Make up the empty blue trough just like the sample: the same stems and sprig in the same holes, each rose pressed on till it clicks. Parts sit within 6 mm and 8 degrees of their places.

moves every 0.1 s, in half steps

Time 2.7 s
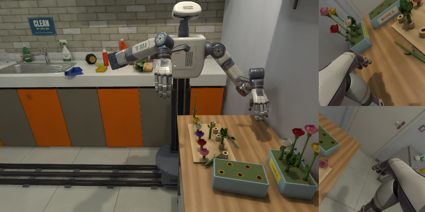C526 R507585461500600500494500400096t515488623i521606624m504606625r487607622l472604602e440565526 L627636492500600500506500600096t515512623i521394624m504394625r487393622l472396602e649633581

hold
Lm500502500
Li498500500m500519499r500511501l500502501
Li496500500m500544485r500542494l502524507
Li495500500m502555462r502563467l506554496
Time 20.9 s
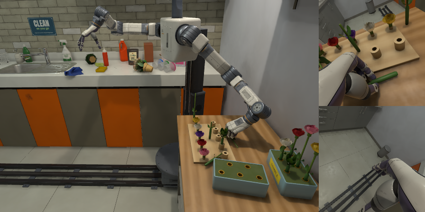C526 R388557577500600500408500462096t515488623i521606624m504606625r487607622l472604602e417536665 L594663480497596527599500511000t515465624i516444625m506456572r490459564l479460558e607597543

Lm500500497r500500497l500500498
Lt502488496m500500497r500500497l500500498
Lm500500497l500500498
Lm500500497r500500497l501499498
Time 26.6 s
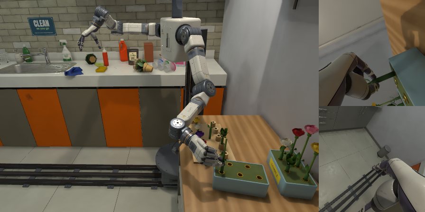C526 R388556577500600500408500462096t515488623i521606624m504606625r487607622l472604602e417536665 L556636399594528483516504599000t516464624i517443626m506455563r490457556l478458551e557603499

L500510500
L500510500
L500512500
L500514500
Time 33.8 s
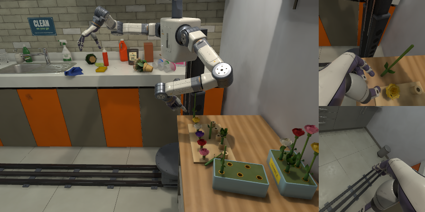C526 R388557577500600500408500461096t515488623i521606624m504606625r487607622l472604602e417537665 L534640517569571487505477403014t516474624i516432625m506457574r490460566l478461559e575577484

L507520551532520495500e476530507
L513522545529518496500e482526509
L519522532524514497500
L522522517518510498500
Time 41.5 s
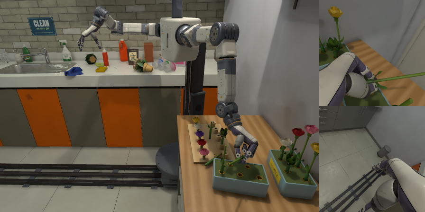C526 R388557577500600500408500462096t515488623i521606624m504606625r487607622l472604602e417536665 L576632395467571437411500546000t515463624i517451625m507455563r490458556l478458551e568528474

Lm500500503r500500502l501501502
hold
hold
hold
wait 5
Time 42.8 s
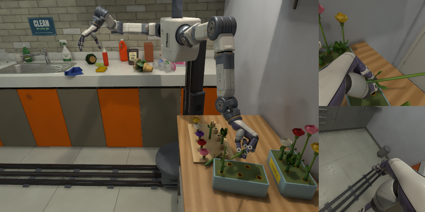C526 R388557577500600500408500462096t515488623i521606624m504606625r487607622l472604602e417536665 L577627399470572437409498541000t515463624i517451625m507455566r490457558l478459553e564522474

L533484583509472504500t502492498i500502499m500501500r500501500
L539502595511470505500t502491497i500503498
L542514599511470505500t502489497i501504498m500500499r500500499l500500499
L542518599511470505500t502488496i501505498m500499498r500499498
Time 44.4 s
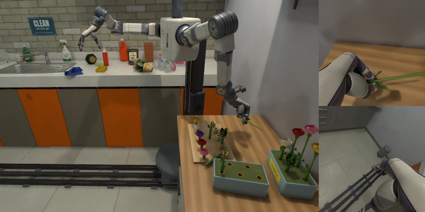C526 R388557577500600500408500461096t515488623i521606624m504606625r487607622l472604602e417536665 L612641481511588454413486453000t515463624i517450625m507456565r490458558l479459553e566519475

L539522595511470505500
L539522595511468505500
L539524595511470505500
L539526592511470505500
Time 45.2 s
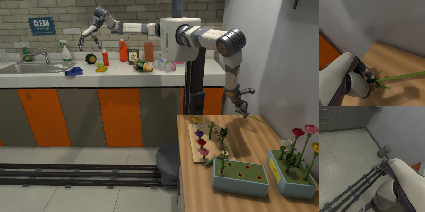C526 R388557577500600500408500461096t515488623i521606624m504606625r487607622l472604602e417536665 L628655518520594474441491420000t515463624i517450625m507456566r490458558l479459553e577537476

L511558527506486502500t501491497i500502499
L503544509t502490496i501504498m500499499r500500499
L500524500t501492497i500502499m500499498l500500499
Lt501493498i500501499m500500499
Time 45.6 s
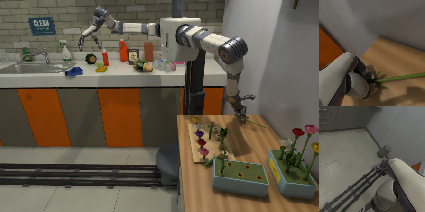C526 R388556577500600500408500462096t515488623i521606624m504606625r487607622l472604602e417536665 L629663520521595477445492417000t515463624i517451625m507455565r490458558l479459552e580546478

hold
Lm500501501r500500501l500500501
Lt501494499m500500501
Lt500498499i500500501m500499500r499500500l501500500
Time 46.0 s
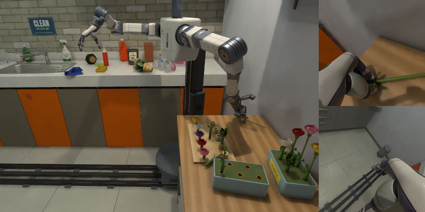C526 R388557577500600500408500462096t515488623i521606624m504606625r487607622l472604602e417536665 L629663520521595477444492417000t515464624i517451625m507456565r490458558l478459553e580546478

L500498500t500501500i500499501r500500499l500500499
Lt500503500i499497501m500500499
L500498500t500506500i499496501
Lt500515500i497480501m500501504r500500502l501501503
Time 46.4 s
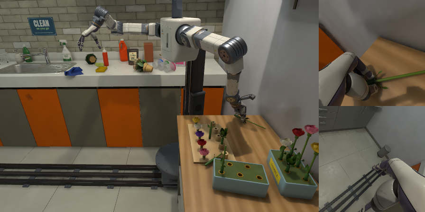C526 R388557577500600500408500462096t515488623i521606624m504606625r487607622l472604602e417536665 L629662520521595477444492417002t514468624i516447626m507455565r490458557l478459552e580546478

Lt500512500i498484500m500500506l500501503
Lt500507500i499491499m500500506r500501506l500501503
Lt501498500i500498499m499499503
Lt501494500m499500502r500500503l501500502
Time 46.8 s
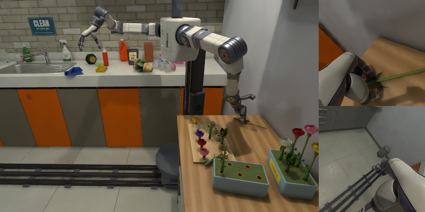C526 R388557577500600500408500461096t515488623i521606624m504606625r487607622l472604602e417536665 L629662520521595477444492417016t515476624i515434626m506455571r490459563l478460556e580546478

Lm500500502r500500502
L500492500t500497500r500500502l500500502
L500478500l500500502
L502468501502502504500i500501500m500501501r500501501
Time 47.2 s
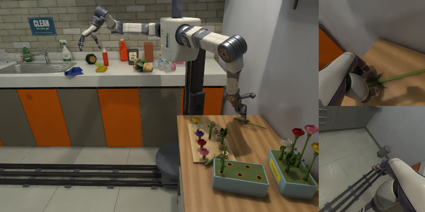C526 R388556577500600500408500462096t515488623i521606624m504606625r487607622l472604602e417536665 L629659520521595477444492417012t515472624i515434626m507456573r490459565l478460558e580544477

L503468502508502510500r500501501l500500502
L507476500515504517500m500501501
L510486500521506522500
L512490501525508527500l501500500
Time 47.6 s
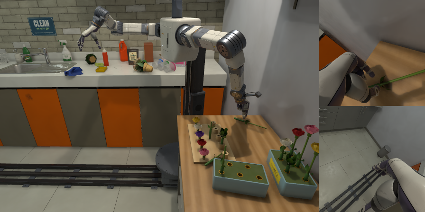C526 R388557577500600500408500462096t515488623i521606624m504606625r487607622l472604602e417536665 L630655521508599488442495418011t515472624i515435626m507457574r490460566l478461560e578539476

L513492502527508528500
L511492502525506527500
L511490502525506527500
L509490501524508529500
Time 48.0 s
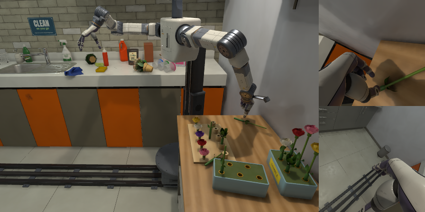C526 R388557577500600500408500461096t515488623i521606624m504606625r487607622l472604602e417536665 L631653522487599507439498421011t515472624i515435626m507457574r490460566l479460559e578539477

L507490497526508530500
L502490497527508528500
L502490494525508527500
L498492492525508527500
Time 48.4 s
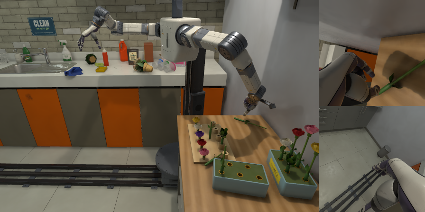C526 R388557577500600500408500461096t515488623i521606624m504606625r487607622l472604602e417536665 L631651522469591526435499424011t515472624i515435626m507457574r490460566l479460559e579541477

L496496492527508528500
L494498491525506527500
L494500491524506526500
L496504492520506521500
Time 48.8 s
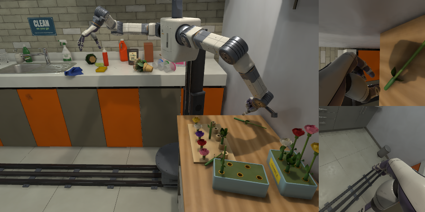C526 R388557577500600500408500461096t515488623i521606624m504606625r487607622l472604602e417536665 L629650521454577544431500428011t515472624i515435626m507457574r490460566l479460559e582546478

L496512495513504513500
L497514498506502509500
hold
hold
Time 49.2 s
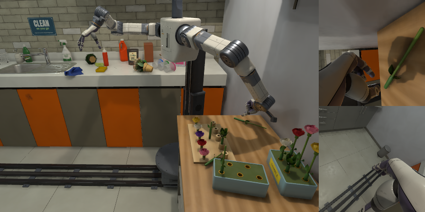C526 R388556577500600500408500462096t515488623i521606624m504606625r487607622l472604602e417536665 L629651520451573548430500428011t515472624i515435626m507457574r490460566l479460559e583550480

hold
L500512500
L500524500
L500534500
L500538500e500534507
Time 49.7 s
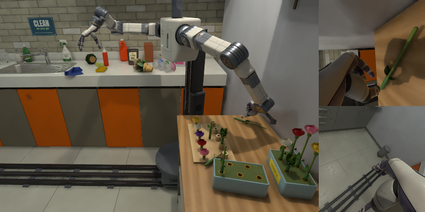C526 R388557577500600500408500461096t515488623i521606624m504606625r487607622l472604602e417536665 L629656520451573547430500428011t515472624i515435626m507457574r490460566l479460559e584553481

L500534500501500498500e500532507
L498530499
L502522501
L500522500
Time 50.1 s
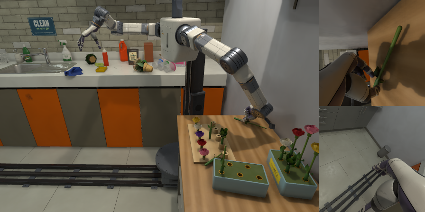C526 R388557577500600500408500461096t515488623i521606624m504606625r487607622l472604602e417536665 L629662520451573548430500428011t515472624i515435626m507457574r490460566l479460559e585559482

hold
L500504500
hold
Lt501496500i501506500
hold
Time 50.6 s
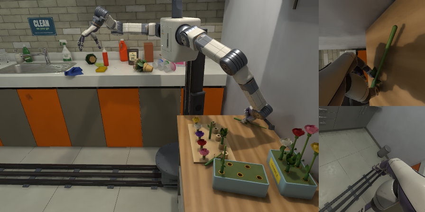C526 R388557577500600500408500461096t515488623i521606624m504606625r487607622l472604602e417536665 L629663520451573548430501428010t514471624i515435626m507457574r490460566l479460559e585561483

Lt501496500i501507500
Lt500496500i501508499
Lt500496500i501508499
Lt500496500i501508499
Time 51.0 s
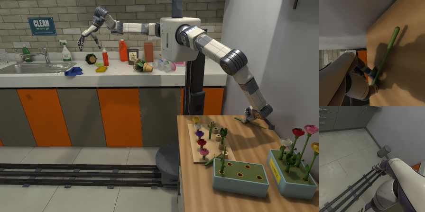C526 R388557577500600500408500461096t515488623i521606624m504606625r487607622l472604602e417536665 L629663521452573548430501428003t515466624i516441626m507457574r490460566l479460559e585561483

Lt501500500i501506499
Lt500496498i501508497r500500499
Lt501491497i502512496m500500497r500500497l500500498
Lt501486496i502514495
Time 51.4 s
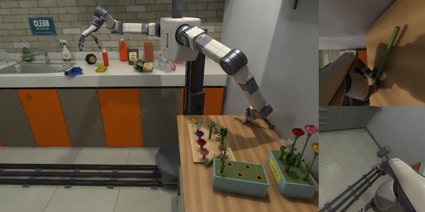C526 R388557577500600500408500462096t515488623i521606624m504606625r487607622l472604602e417536665 L629663521452573548430501428001t515466624i516443626m507457573r490460565l479460559e585561483

Lt501487496m500500497r500500497l501500497
Lm500500497r500500497
Lm500500497r500500497l501500498
Li502515494m500500497r500500497l500500498
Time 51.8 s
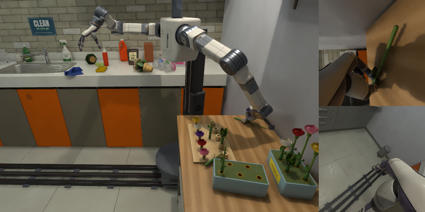C526 R388557577500600500408500462096t515488623i521606624m504606625r487607622l472604602e417536665 L629663521452573548430501428000t515465624i516443626m507457569r491460561l479460556e585561483

Lm500500497r500500497l500500498
hold
Lm500500497r500499498l500499498
L498494499
